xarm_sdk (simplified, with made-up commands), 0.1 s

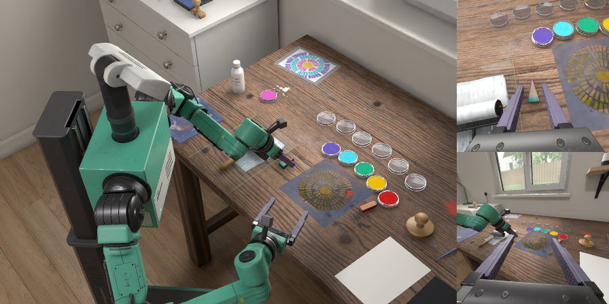R 445 -34 201, 32 93 -18, 93 -34 -13, 80. L 419 321 23, 43 36 -83, 64 -76 0, 39. Camera 518 -1091 1438, -14 71 -69, 99 12 -8
right.set_servo_cartesian([445.4, -34.4, 201.1, -142.6, -77.2, 33.1])
right.set_gripper_position(850)
left.set_servo_cartesian([419.2, 321.3, 22.7, 179.8, -34.1, 40.3])
left.set_gripper_position(410)

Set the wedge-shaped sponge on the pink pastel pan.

right.set_servo_cartesian([445.4, -34.3, 201.1, -142.6, -77.2, 33.2])
left.set_servo_cartesian([418.7, 321.3, 21.9, 179.8, -34.1, 40.2])
left.set_gripper_position(113)
